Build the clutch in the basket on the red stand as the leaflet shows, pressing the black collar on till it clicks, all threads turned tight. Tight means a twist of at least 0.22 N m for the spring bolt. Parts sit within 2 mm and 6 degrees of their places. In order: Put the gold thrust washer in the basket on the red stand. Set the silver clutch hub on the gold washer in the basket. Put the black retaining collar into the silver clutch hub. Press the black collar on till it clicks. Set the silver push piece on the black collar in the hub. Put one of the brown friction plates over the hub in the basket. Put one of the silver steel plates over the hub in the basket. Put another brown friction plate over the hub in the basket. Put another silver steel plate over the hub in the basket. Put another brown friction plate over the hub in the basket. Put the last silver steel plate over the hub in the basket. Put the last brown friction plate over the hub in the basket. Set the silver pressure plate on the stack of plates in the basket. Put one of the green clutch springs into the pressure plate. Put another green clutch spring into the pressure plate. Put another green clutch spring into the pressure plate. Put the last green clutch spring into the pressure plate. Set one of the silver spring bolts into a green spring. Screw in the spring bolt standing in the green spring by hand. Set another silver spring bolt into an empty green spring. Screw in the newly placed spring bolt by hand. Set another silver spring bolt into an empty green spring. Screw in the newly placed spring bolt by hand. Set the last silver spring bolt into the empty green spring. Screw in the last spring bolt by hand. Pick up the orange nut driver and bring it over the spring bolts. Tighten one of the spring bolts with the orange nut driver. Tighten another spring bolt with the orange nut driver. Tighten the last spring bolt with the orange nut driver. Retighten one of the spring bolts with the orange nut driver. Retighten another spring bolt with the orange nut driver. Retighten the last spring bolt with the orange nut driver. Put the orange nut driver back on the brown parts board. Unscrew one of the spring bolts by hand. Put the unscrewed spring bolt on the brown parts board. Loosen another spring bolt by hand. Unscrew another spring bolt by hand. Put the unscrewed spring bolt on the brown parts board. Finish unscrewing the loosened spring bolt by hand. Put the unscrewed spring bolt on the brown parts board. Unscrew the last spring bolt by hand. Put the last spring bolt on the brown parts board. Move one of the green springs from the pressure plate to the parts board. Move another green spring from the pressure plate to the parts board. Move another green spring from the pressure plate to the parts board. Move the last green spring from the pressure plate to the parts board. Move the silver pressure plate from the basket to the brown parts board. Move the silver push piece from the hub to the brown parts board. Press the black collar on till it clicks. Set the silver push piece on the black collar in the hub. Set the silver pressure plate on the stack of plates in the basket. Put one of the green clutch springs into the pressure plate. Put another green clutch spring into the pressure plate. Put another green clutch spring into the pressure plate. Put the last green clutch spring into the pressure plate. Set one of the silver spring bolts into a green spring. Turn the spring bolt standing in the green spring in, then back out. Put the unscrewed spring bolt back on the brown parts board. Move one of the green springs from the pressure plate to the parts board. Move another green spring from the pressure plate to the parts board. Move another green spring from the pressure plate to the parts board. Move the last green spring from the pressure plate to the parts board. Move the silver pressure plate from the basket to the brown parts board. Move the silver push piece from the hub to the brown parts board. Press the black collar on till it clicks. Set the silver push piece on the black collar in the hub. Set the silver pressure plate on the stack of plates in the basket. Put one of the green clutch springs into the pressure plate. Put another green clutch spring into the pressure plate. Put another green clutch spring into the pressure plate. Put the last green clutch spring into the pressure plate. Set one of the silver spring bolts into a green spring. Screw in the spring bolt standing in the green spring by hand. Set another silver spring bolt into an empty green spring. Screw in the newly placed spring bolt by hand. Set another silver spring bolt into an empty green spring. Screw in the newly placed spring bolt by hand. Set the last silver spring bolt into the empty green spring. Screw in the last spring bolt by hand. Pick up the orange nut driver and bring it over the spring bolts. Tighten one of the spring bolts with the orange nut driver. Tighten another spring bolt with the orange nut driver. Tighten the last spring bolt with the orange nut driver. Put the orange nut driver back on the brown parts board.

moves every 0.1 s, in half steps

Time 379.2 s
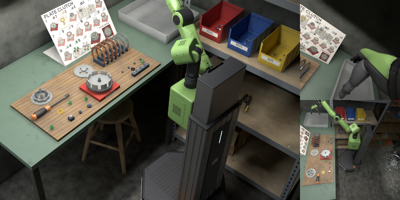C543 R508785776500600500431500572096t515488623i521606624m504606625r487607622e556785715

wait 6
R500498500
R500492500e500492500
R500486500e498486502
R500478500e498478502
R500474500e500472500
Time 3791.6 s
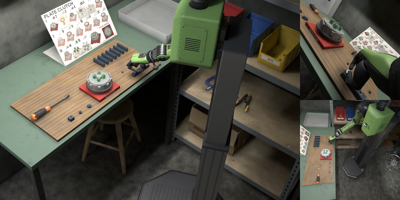C543 R495850685480596519407476526000t518535607i519555608m507544567r490541559e592777656

R502504496
R502504496
R502502498498502498500
R500500500494508496500
R500500502492512494500
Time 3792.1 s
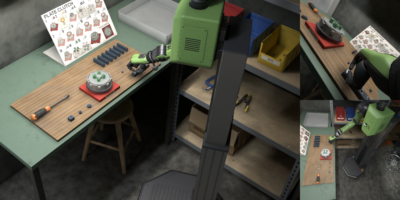C543 R495850685482597517407478530000t518535607i519555608m507544567r490541559e591778655

R498500502490514495500
R498502502490516495500
R498500502490516495500
R498500502492516494500
R498500502492516494500
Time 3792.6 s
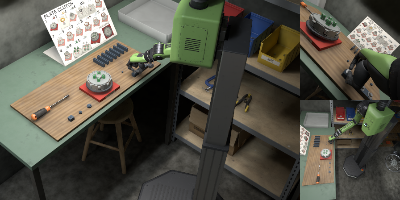C543 R495851685489599511412485544000t518535607i519555608m507544567r490541559e589779655

R498500502492516494500
R498500502492516494500t501504498i500498499
R496500502492516492500
R498500502492516492500
R498500502492516492500
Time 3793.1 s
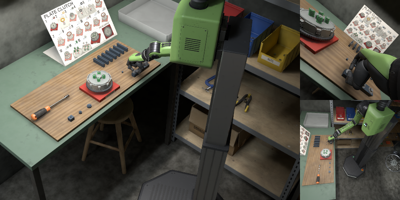C543 R495851685495600504418494558000t518535606i519555608m507544567r490541559e586780655

R498500502492516492500
R498500502494516494500
R498502500496512496500
R498502500498506496500
R500502500498504498500
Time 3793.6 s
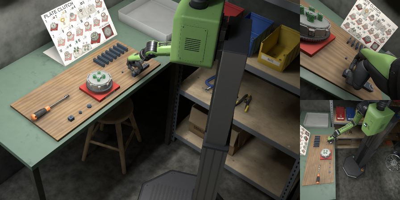C543 R495851685500600500425500566000t518535606i519556608m507544567r490541559e583781655

hold
R502500500500500500500
R500500500
R500500500
hold
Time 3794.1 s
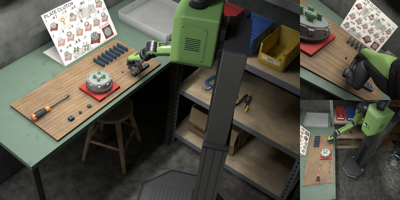C543 R495851685500600500425500566000t519535606i519556608m507544567r490541559e583782655

hold
hold
hold
hold
R502500500
hold
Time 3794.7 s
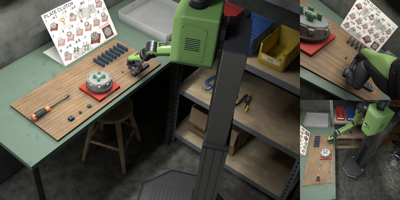C543 R495851685500600500425500566000t519535606i519556608m507544567r490541559e583781655

hold
hold
R500502500
R500504500
R498504500
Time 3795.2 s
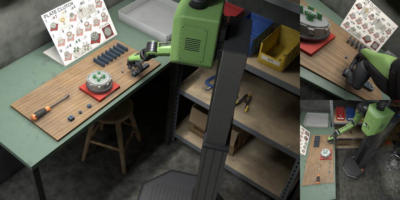C543 R495852685500600500425500566000t519535606i519556608m507544567r490541559e583782654

hold
R500500500
Rt499502499
hold
hold
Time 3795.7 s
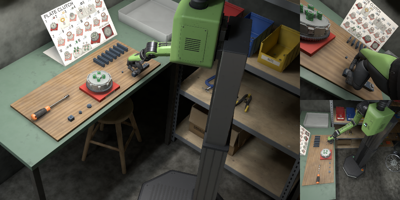C543 R495852685500600500425500566000t518535606i519555608m507544567r490541559e583782654

Rt500501499i500499499
Rt501500500i500500501
Rt501498500i500502500
Rt501497501i500503500
Rt500493501i499510499m500500502r500499502
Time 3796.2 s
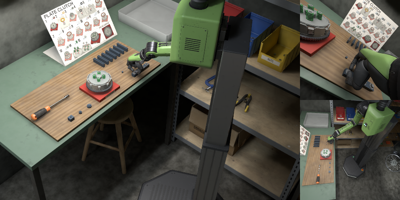C543 R495852685500600500425500566002t518534606i519557608m507544567r490541559e583782654

Rt499494501m500500505r500499504
Rt499496500m499500506r500499505
Rt499499499r500500504
Rm500500503r500500503
hold
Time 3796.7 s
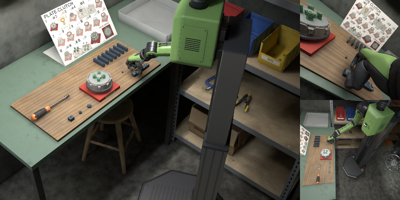C543 R495852686500600500425500566011t517528606i518566608m506544573r490540565e583782654

R500494500500498500500m500500501
R500486498502496502500
R502476502504494502500
R506468506506492502500
R509466510508492500500
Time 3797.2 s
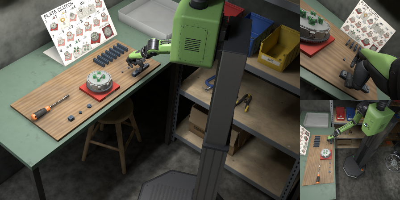C543 R496847686499600504422497562011t517528606i518566608m506544574r490540566e585780656

R511472509508492500500
R506480508
R504490502502498500500
R500498500
hold
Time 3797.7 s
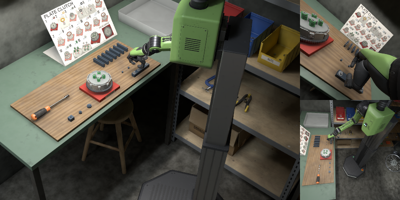C543 R497843688499600507420495560011t517528606i518566608m506544574r490540566e588777660

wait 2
Rt500499501i499501502
Rt501493509i498509511
Rt501479517i497524517
Rt501470516i499532513
Rt498469508i500525505
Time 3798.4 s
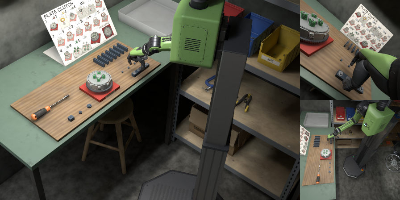C543 R497843688499600507420495560043t519509623i515590625m506544574r490540566e588777659

Ri501515499
Rt497490498
hold
hold
hold
R490496495502498500500t500511501i500492501
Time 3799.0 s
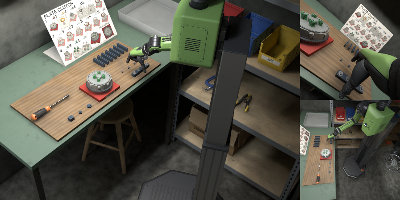C543 R497843688499600507420495560071t515488623i516605624m506544574r490540566e588777659

R477492487502494498500i499488501
R457486476504490498500t500514501i500488501
R440482467504488498500t500512500i500493499
R426476460504484498500t500512500i500492499
R417470457504482496500t500512500i500490500
